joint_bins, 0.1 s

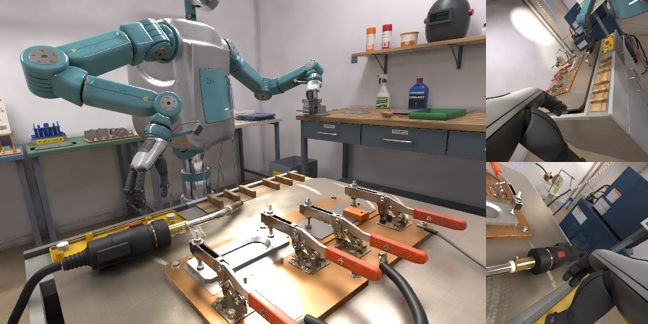R joints -50 66 16 134 22 -97 132, 202 -488 882, 0 1 -100, -7 -100 -1, 58, tips 15 11 125, 22 83 125, 4 83 126. L joints 25 53 -11 102 97 -82 -55, 424 284 1004, 4 -17 -98, -24 96 -18, 96, tips 15 12 123, 21 -106 124, 4 -106 125. Torso joints 368. Base. Camera 670 -1003 1119, -40 88 -24, 92 40 -6

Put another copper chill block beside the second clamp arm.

122 108 135 124 120 133 121 154 128 128 128 128 128 128 128 128 128 128 128 128 128 128 128 128 255 128 128 128 128 128 128 128 128 128 128 128 128 128
